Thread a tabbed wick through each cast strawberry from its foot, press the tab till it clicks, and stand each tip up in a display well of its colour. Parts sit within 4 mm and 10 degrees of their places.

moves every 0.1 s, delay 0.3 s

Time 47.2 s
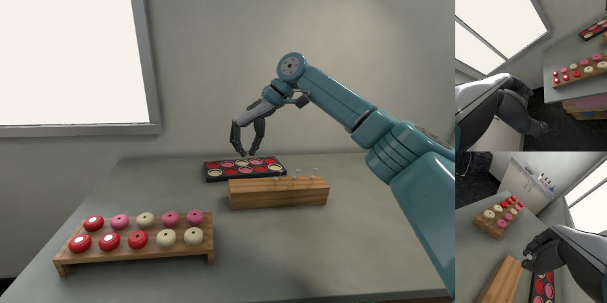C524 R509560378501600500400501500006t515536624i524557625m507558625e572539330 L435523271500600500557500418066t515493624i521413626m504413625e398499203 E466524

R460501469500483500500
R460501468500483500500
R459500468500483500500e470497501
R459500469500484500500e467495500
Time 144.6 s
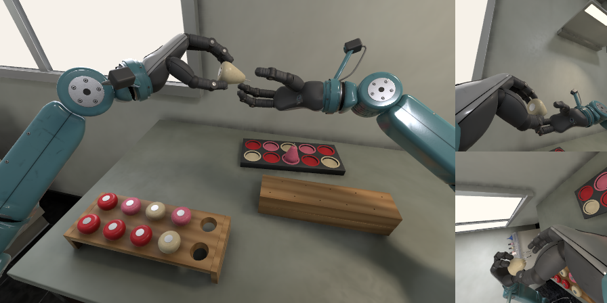C538 R510538353409462483460570560052t515513624i521581626m504580625e607568295 L496533351591538516489561421033t516479624i525432625m507431625e417569273 E484538

R489495498t500504500i500495500m500495500
R492497499t500504500i500495500m500495500
Rt500504500i500495500m500495500
R499500500t500501500i500494500m500495500
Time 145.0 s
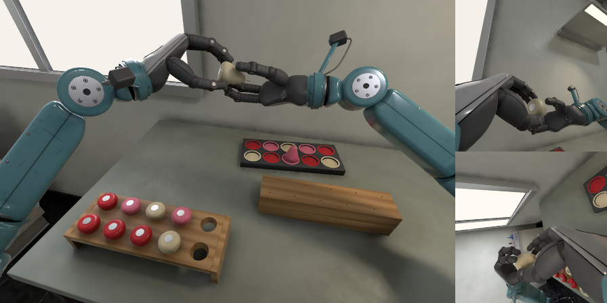C538 R502535352409463483460570560042t515517624i521575626m504574625e603567299 L496533351591538516489561421033t516479624i525432625m507431625e417569273 E484538

Ri500499500m500499500
Rt500507499i500496499m500498499
Rt501514497i500493498m500497498 Lt501488498i499507499m499505499
Rt501517496i500490497m500495498 L499500500t500496500i499502500m500502500
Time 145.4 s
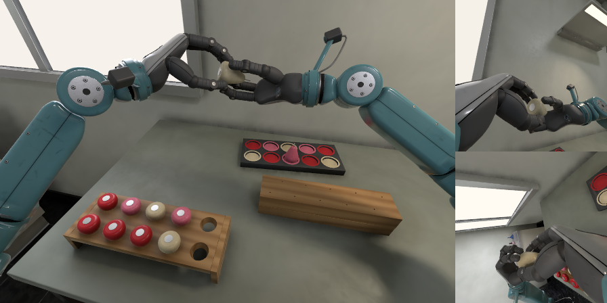C538 R500534351409462483460570560035t515519625i521569626m504569626e602566300 L496533351591538516489561421033t516479624i525432625m507431625e417569273 E484538

R502501500 L497499500t500501500i500499500m500499500
R510504502t500511498i500493498 L489496498t500501500
R521509504t500511498i499493498 L479493495t500501500i500498500m500498500e484497494
R529513506502499495500 L473500485501502504500t500504500i500493500m500494500e475499488
R535515508505498489500 L471510475501503508500t500503500m500494500
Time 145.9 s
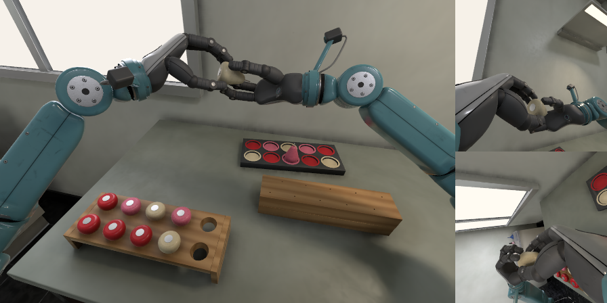C538 R500534351409462483460570560032t516522624i521569625m504570625e602566300 L496533351591538516489561421035t516481625i524431626m506430625e417569273 E484538

R535515509507498485500i500493499 L478520471501505513500t499502500m500495500
R532515510507497484500 L488525471501506517500i499498500
R529513509507497483500t501511498 L494525474501506518500
R526512508507497483500 L494522477501506518500
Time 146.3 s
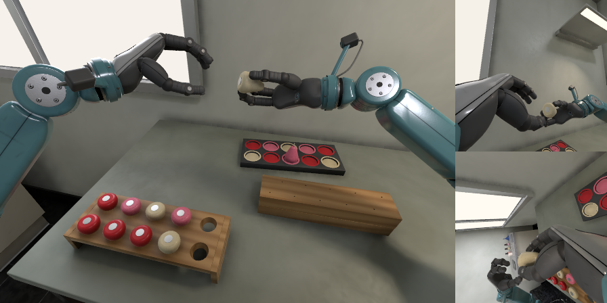C538 R512540354406470481465570562032t515522624i521569625m504570625e608566296 L485534344589543515484561422042t516483625i525425626m506426625e407570268 E484538

R523511508507497483500 L495519479501507518500
R521510507507497483500 L496518481500506519500
R520509507507498482500 L496517482501506519500
R519508506507498482500 L496517482501506518500
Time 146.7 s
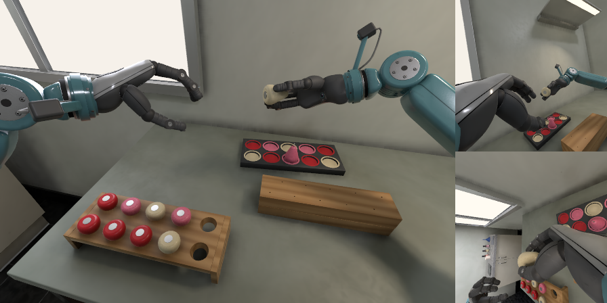C538 R524547358403496475480570569032t515522624i521569625m504570625e611561295 L481545333576564509463555425045t515484625i524424626m507423625e399568263 E484538

R518508505507497483500 L497517482501506518500
R517508505507497483500 L497517482501506518500
R516507505508497483500 L497518482501506518500
R516507505508497483500 L497519481501506518500
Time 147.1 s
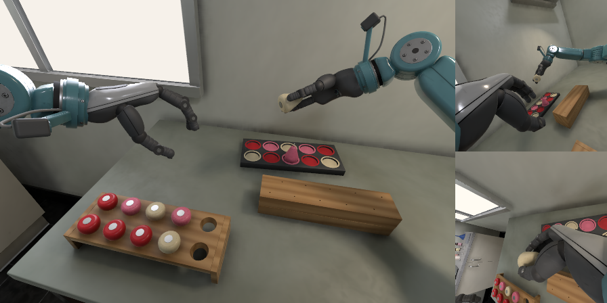C538 R533552361407524472495565575032t515522624i521569625m504570625e610557297 L478553324556583504442542430045t515484625i524424626m507423625e396563262 E484538

R516508505507497483500 L496521479501506518500
R516508505507497482500 L496525477500506518500
R515507505507497482500 L495529476500506518500
R515508505507497483500 L495532476501506516500
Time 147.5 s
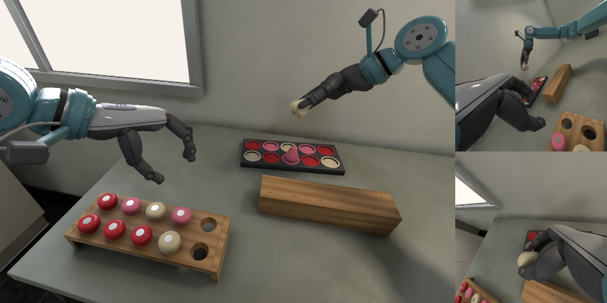C538 R541557363418550473506556583032t515522624i521569625m504570625e610553298 L476562316532595501427526436045t515484625i524424626m507423625e394559262 E484538

R515509504507497483500 L497529483501504512500
R516508504507497483500 L499524490500502507500
R517509505507498483500 L500513496500501503500
R518510506508498483500 L500504499
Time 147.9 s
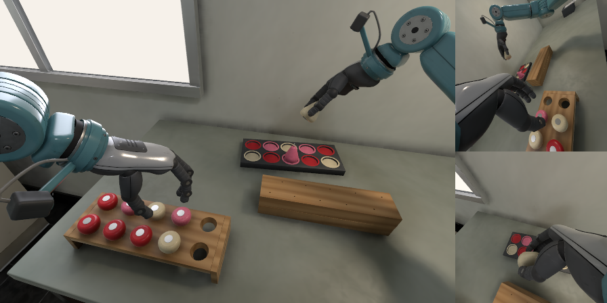C538 R549561366435572476515544589032t515522624i521569625m504570625e609550299 L473574306507600500418506444045t515484625i524424626m507423625e393558261 E484538

R519511505508497483500
R520512506507497483500e506495495
R521515506507497483500e506497494 Le499496500
R523517506507497483500
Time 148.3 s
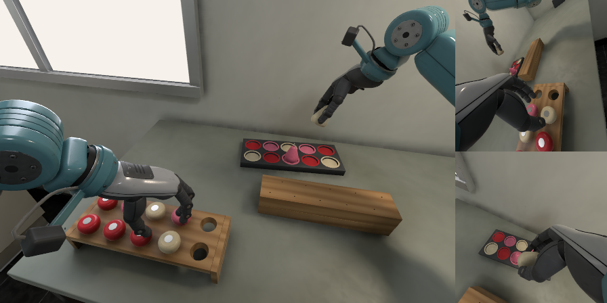C538 R557566368456588483521529593032t515522624i521569625m504570625e609549299 L473581303500600501416500445045t515484625i524424626m507423625e392559260 E484538

R523522506507497483500
R522526506507497484500
R515525505505498488500
R508521502503499493500
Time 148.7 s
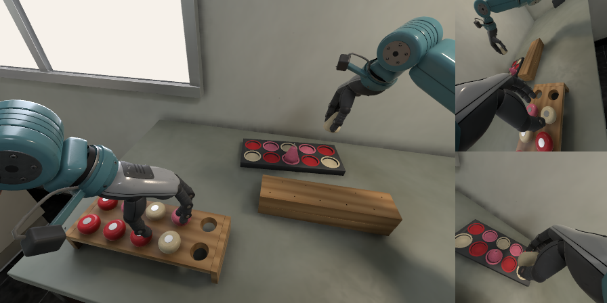C538 R567572371481598492522512597032t515522624i521569625m504570625e612549296 L473581303500600500416500445045t515484625i524424626m507423625e392559260 E484538

R503513500
R501504500500500499500
hold
hold
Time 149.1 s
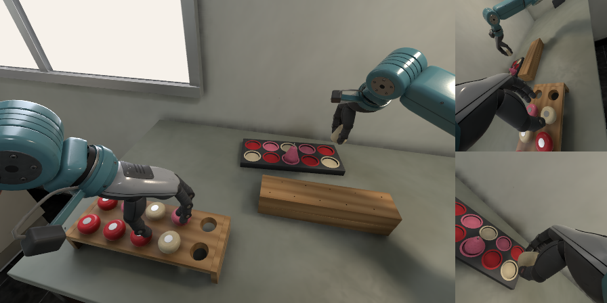C538 R575583373499600499520501598032t515522624i521569626m504569625e615551293 L473581303500600500416500445045t515484625i524424626m507423625e392559260 E484538

R500509500 L500510500
R500518500 L499520500
R499528500 L499526500
R499533500 L500526499
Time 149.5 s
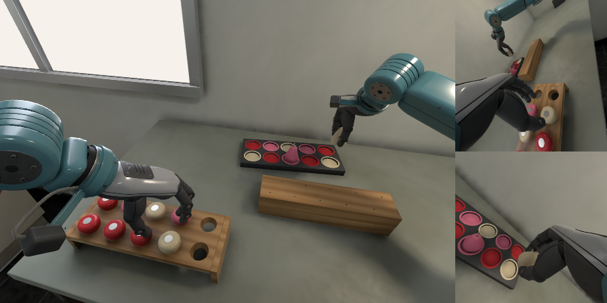C538 R575584374500600499520501598032t515522624i521569626m504569625e615551293 L473581303500600500416500445045t515484625i524424626m507423625e392559260 E484538

R500530500501500500500 L500521499
R501524500 L500514500
R500516500 L500507500
R500509500
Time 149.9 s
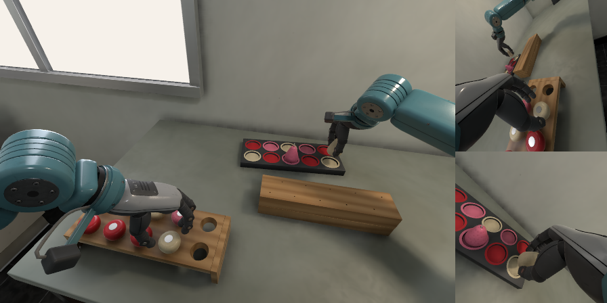C538 R575595374500600499520501598032t515522624i521569626m504569625e615555292 L473591303500600500416500445045t515484625i524424626m507423625e392564258 E484538

R500504500
Rt501512498i499492498m501494499
R500502500t501513498i499491498
Rt502515497i499490497m501493498
